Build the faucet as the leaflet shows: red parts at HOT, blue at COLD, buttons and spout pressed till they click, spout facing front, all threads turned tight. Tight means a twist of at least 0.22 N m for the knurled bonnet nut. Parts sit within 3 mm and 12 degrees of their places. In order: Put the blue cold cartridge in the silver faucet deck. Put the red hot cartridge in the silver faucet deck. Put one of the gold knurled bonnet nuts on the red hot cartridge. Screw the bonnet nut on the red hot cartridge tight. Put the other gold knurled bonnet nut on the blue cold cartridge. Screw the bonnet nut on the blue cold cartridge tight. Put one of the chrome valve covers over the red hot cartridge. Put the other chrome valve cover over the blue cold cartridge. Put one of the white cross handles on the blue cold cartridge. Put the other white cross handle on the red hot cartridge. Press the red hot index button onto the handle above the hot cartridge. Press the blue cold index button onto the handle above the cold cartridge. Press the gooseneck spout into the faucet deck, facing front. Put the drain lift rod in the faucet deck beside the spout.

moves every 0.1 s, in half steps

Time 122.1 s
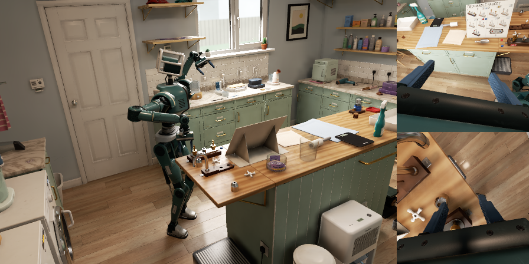C523 R467704659500599488400500497062e395631651 L517611865558557442419535454110e444643906

R482500454494500499500e481478512
R490500479e489490507
R497498494498500500500
R500500500
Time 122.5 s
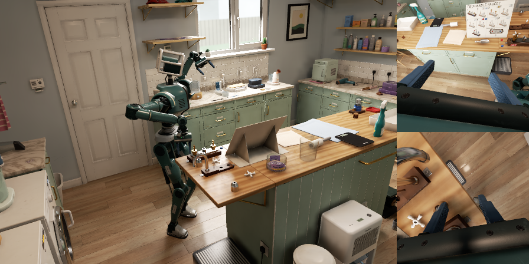C523 R464703653501599486400500497062e392628653 L517611865558557442419535454110e444643906

hold
B501501500
B504504501
B510509502
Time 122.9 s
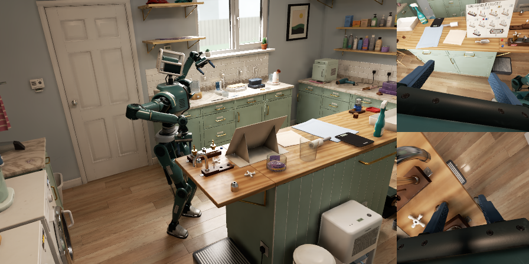C523 R466704654501599485400500496062e393628653 L517611866558557442419535453110e444643906

B517516504
B524523506
B530529508
B534532509
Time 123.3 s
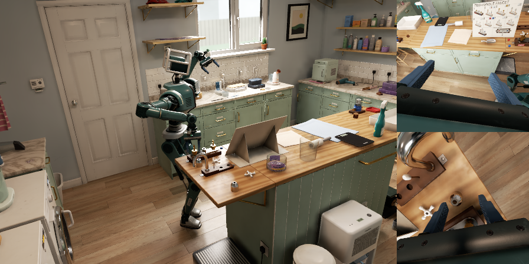C523 R482704661501599485400500494062e407628659 L530611874559557443420535452110e454643912

B535534509
R500500500 B536534509
B535533509
B533531508
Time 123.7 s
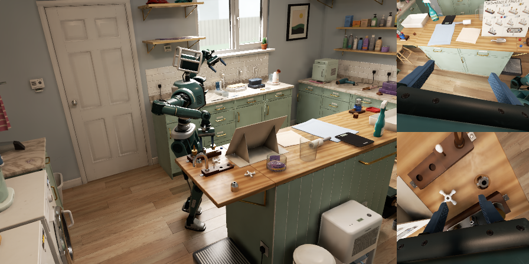C523 R504703672501599485400500492062e430628667 L546611886561557444421535450110e469643922

B528527507
B523522506
B517516505
B510509502
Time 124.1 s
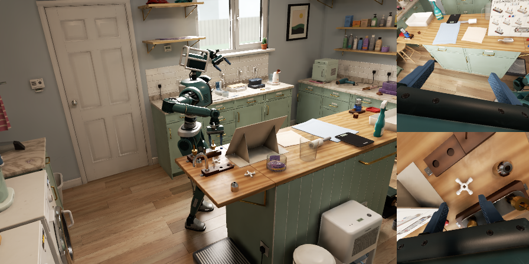C523 R518703679501599485400500490062e445628674 L556611894562557445422535448110e480643929

hold
hold
hold
hold
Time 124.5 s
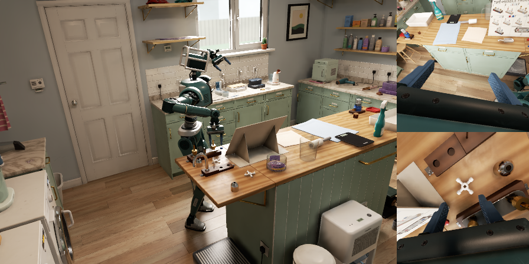C523 R517704679502599485400500490062e445628674 L556611893562557445422535448110e481643930

hold
hold
hold
R504500478498500500500
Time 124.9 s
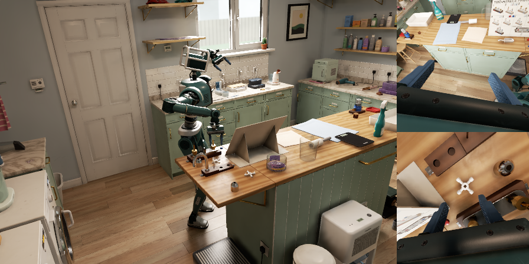C523 R518703678502599485400500490062e445628674 L556611893562557445422535448110e481643930

R510500455494500499500
R516500431490500499500
R520500413488500499500
R521500401486500499500
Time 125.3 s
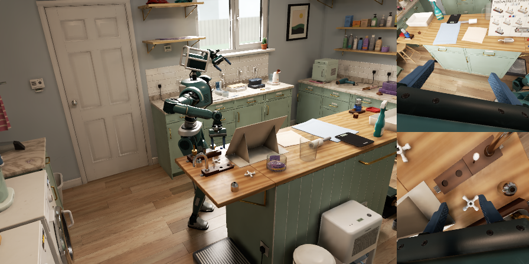C523 R521703662502598478400500490062e447629673 L556611893562557445422535448110e481643930

R521500395484500499500
R523500394484498499500
R524498392484498499500
R524498392484500497500
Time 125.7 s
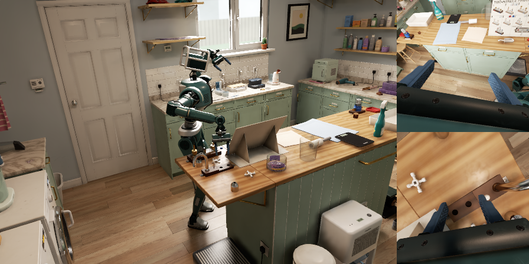C523 R525703642503595469401500490062e452633671 L556611893562557445422535448110e481643930

R523498394484500497500
R523498394484500499500
R525498394482500498500
R525502394482498498500
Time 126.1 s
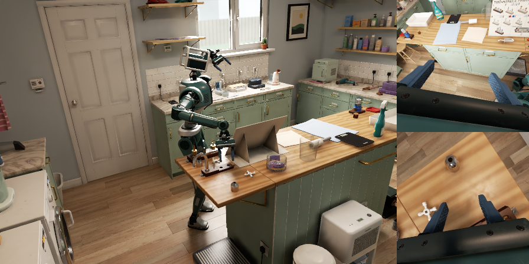C523 R530703619504591459400500490062e459639669 L556611893562557445422535448110e481643930

R525510394484498499500
R523522398484500497500
R523532404484500497500
R522540416486498499500
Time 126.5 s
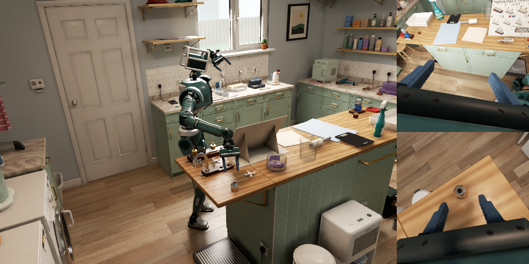C523 R535709595505586449401500490062e470649667 L556611893562557445422535448110e481643930

R518542429488498499500
R513536449490500499500
R509526467492500499500
R505514484
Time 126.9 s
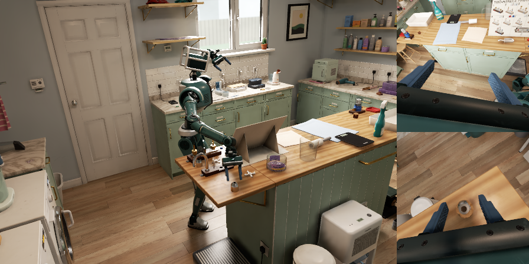C523 R537717586505583445401499490062e481657668 L556611893562557445422535448110e481643930

hold
hold
hold
R501516508
R501534514e498504500
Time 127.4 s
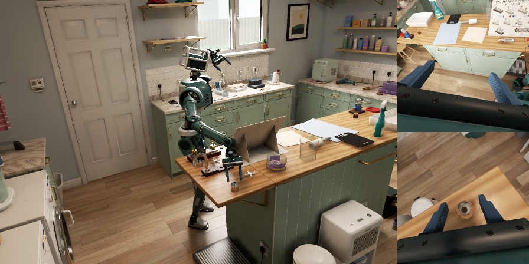C523 R537718586505583444401500489062e482657669 L556611893562557445422535448110e481643930

R501550512e506510503
R500554504
R500548502
R500534500
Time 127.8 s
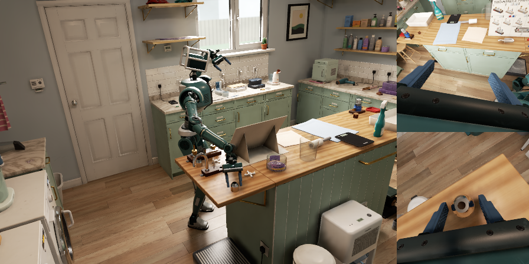C523 R537728588505583444401500490062e484660670 L556611893562557445422535448110e481643930

R500518500
hold
hold
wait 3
R498498500
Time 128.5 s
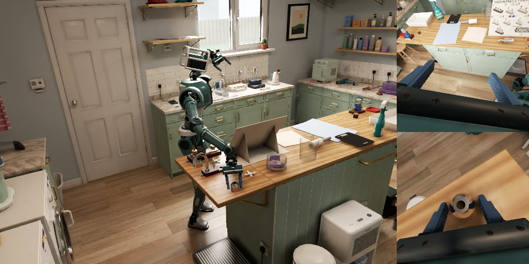C523 R537731588505583445401499490062e485662670 L556611893562557445422535448110e481643930

hold
hold
hold
R500500500500500498460
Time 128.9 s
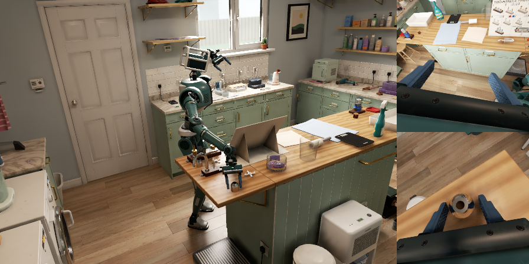C523 R537731588505583445401500490062e485661670 L556611893562557445422535448110e481643930

R500500500500500498460
R500500500500500500460
R502500500500500500460
R500500500500500500490
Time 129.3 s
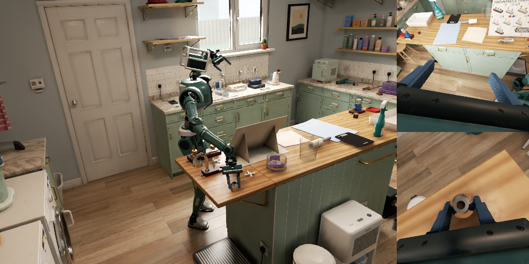C523 R537730588506583445401500490044e484661670 L556611893562557445422535448110e481643930

R500500500500500500490
R500500500500500500490
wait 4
R499484508500498500500
R496466522500494500500
R492448541500488500500
